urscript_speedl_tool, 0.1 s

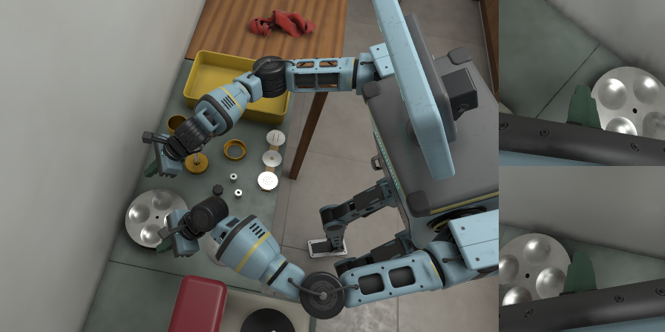R -225 1009 534, -62 77 -15, -26 -1 97, 0. L -167 1019 314, -62 77 -18, -29 -1 96, 0. Base. Camera 1107, 6 87 49, 100 -6 0

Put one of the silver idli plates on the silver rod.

speedl(in_tool([-0.039, -0.015, 0.054, 0.00, 0.00, 0.00]), a=5) # right
rq_move(255) # right
speedl(in_tool([-0.039, -0.001, 0.046, 0.00, 0.00, 0.00]), a=5) # left
rq_move(255) # left
set_base([0.000, 0.000, 0.00])
